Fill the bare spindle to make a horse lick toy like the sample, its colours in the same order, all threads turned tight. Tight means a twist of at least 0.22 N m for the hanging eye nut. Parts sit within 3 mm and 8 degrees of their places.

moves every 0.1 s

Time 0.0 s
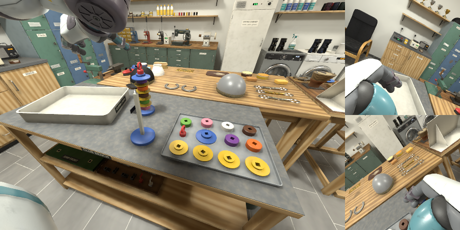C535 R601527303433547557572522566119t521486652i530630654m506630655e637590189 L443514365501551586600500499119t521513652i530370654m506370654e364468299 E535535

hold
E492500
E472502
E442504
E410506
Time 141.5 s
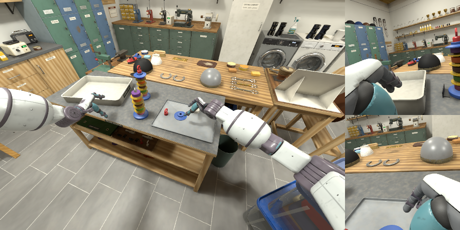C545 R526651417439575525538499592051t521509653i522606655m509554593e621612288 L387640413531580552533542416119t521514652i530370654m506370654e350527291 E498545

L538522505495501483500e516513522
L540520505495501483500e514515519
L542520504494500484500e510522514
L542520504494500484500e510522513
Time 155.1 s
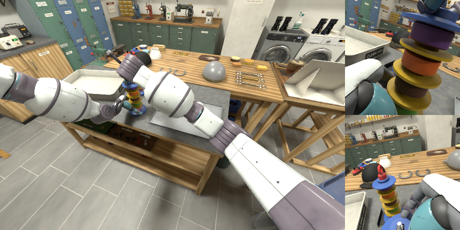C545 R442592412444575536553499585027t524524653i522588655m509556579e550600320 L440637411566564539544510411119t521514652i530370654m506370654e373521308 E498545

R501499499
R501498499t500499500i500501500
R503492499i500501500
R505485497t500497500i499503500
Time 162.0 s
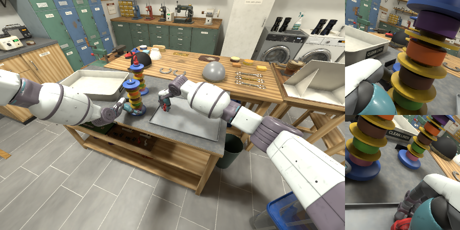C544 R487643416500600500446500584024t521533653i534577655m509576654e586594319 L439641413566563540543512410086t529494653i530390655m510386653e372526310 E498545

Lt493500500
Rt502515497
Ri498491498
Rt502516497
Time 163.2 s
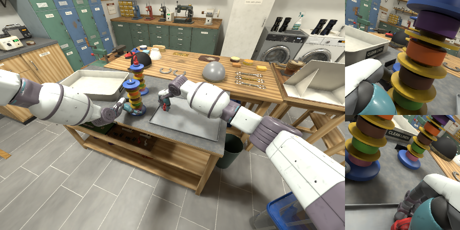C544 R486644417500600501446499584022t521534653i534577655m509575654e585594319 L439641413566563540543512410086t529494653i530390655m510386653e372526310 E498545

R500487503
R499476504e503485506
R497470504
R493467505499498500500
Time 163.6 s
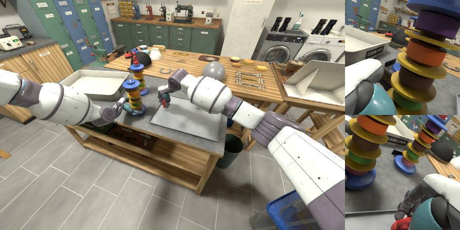C544 R486634417500600501446499584022t521534653i534577655m509575654e586589321 L439641413566563540543512410086t529494653i530390655m510386653e372526310 E498545

R489466505499495500500
R485462507499491499500
R482457508499487499500
R478454509499484500500
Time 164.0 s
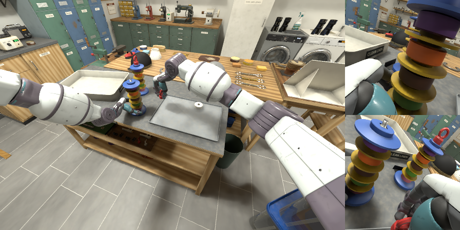C544 R481619418500600500438500578022t521534653i534577655m509575654e582581326 L439641413566563540543512410086t529494653i530390655m510386653e372526310 E498545

R476454509499483500500e478470516
R474456510500483500500e473469516
R472457511500484500500
R466461512499484500500
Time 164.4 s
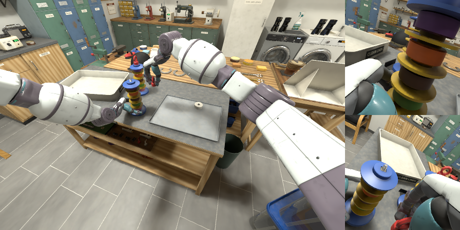C544 R469595421500600501418500558022t521534653i534577655m509575654e570568333 L439641413566563540543512411086t529494653i530390655m510386653e372526310 E498545

R461465513499484500500
R457474514499484500500
R455483515500485499500
R460494514500487499500
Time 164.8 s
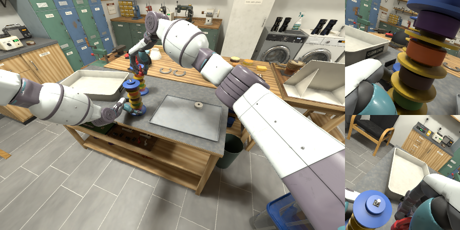C544 R452582426500600500407500537022t521534653i534577655m509575654e546555337 L439641413566563540543512411086t529494653i530390655m510386653e372526310 E498545

R470501511500491500500e456478500
R483505509500495500500e476484498
hold
hold
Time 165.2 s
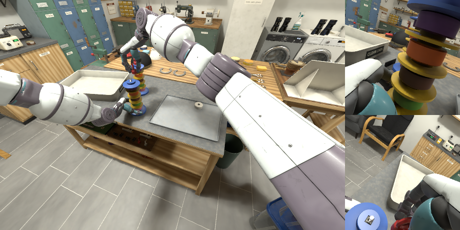C544 R443582428500600500404500528022t521534653i534577655m509575654e533548336 L439641413566563540543512411086t529494653i530390655m510386653e372526310 E498545

hold
R499503504500500500500
hold
R498503501
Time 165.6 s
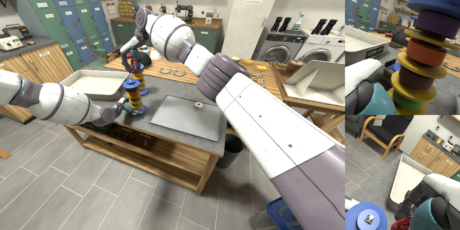C544 R443582428500600500404500528022t521534653i534577655m509575654e533549336 L439641413566563540543512411086t529494653i530390655m510386653e372526310 E498545

R497503492
R494503483
R492502477
R492503477
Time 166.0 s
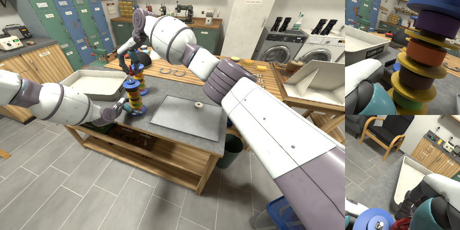C544 R441581422500600501404500528022t521534653i534577655m509575654e539553337 L439641413566563540543512411086t529494653i530390655m510386653e372526310 E498545

R494503483
R496505491
R497508497
R498512501
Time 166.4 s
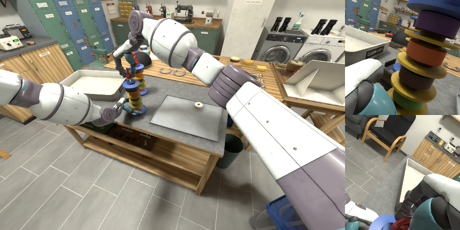C544 R439582414500600501404500528022t521534653i534577655m509575654e543556336 L439641413566563540543512411086t529494653i530390655m510386653e372526310 E498545

R499513504
R500513504499504500500
R499509504500518501500
R499505504500533501500
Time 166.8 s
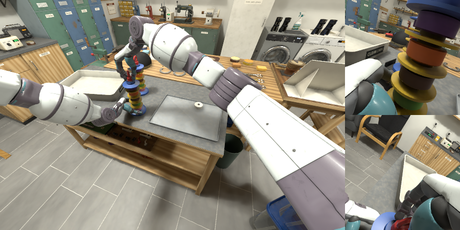C544 R439585414500600500408500539022t521533653i534576655m509575654e546559336 L439641413566563540543512411086t529494653i530390655m510386653e372526310 E498545

R499504504500540500500
R498504504501541500500
R497504503501542500500
R497504503501545501500
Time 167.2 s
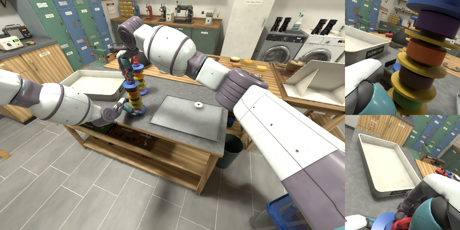C544 R439585414500600500446501584022t520533653i534576655m509575654e549558336 L439641413566563540543512411086t529494653i530390655m510386653e372526310 E498545

R497503504501537501500
R497503504501518500500
R497503504500505499500
Rt505520495
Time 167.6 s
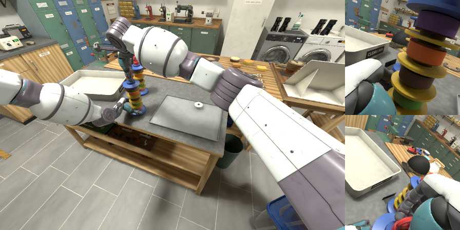C544 R439586414500600500476500597022t520533653i534576655m509575654e545558336 L439641413566563541544512411086t529494653i530390655m510386653e372526311 E498545

hold
R499503504
hold
hold
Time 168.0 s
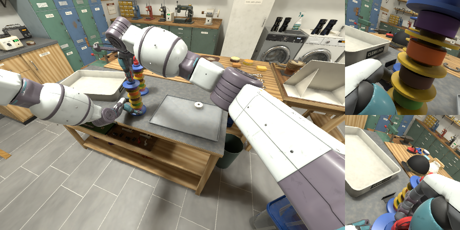C544 R440586414500600500476500597022t521533653i534576655m509575654e545558336 L439641413566563541544512411086t529494653i530390655m510386653e373526311 E498545

hold
R499503504
hold
hold
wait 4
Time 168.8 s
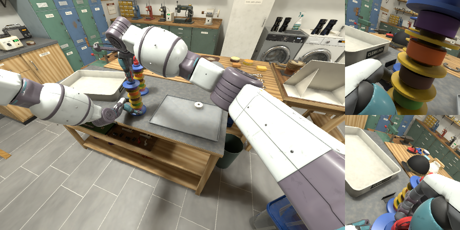C544 R440586414500600500476500597022t521533653i534576655m509575654e545558336 L439641413566563541544512411086t529494653i530390655m510386653e373526311 E498545

hold
R498503503500501500500t503516496i499492498m499495498
R496503503500502500500t501506499i500497499m500498499
R496504503500503500500t500499500i499500500m501500500
R497504503500503500500i500501500m500501500
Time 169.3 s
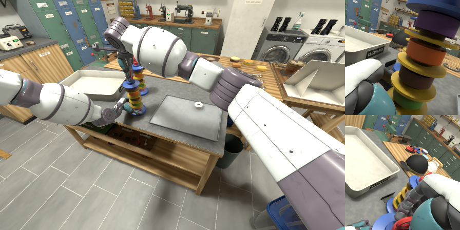C544 R439585414500600501479499598024t520532654i534577655m509575654e544558336 L439641413566563541544512411086t529494653i530390655m510386653e372526310 E498545

R497504503500503500500t501500500m500501500
R498503503499500500500t501500500i500502500m500501500
R498504503499481499500t501498500i500503500m500502500
R499504504499462499500t501495500i500508500m500508500e522496501
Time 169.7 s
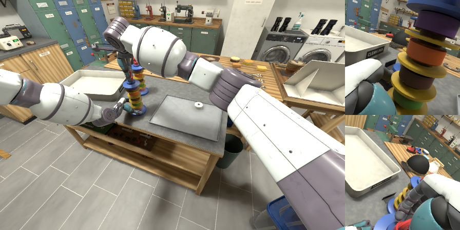C544 R439586414501600500470500596028t520530654i534579655m509578654e545558336 L439641413566563541544512411086t529494653i530390655m510386653e373526311 E498545

R501505504499456500500t501492499i500511500m500514500e526480503
R502503504499457500500t501491499i500512500m500515500e522469503
R501504503498460500500t500491500i500512500m500512500e510473502
R500504504498462501500t500490500i500511500m500510500e496489501
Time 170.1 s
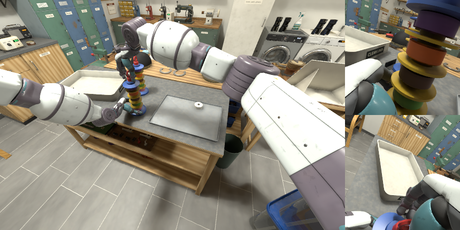C544 R439586414502600501420501560052t521521653i534592655m509594654e552548337 L439641413566563541544512411086t530494653i530390655m510386653e372526311 E498545

R500503504498463501500t500490500i500511500m500510500e484502500
R499500505498475501500t500489500i500511500m500510500
R498495505499490500500t500494500
R494491505
